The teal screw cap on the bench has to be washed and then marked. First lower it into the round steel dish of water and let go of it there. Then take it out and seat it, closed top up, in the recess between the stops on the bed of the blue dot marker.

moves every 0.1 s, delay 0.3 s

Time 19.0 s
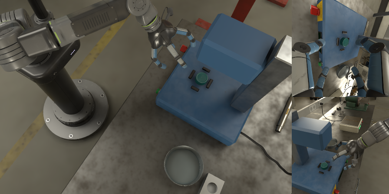C569 R526690365558578475523455414108t500438646i562500646m500562646r438500646e406647343

done
